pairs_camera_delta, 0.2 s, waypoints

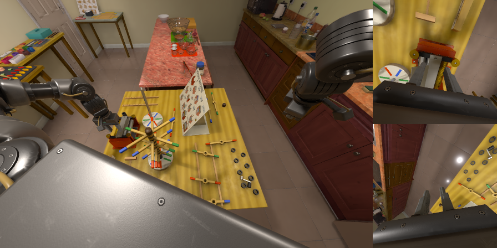R 392 -44 456, 42 28 86, -60 80 3, 26. L -415 33 726, 0 59 81, -100 4 -3, 46. Base. Head 22 54. Camera 764, 0 -59 -81

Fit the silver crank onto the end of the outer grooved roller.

R: position x=+0 y=+0 z=+0 | L: position x=+15 y=-8 z=-6 rotation rx=+0.5 ry=+4.8 rz=+5.8 | base forward=+0 left=+0 turn_left=+0.0 | head pan=-0.1 tilt=+0.0
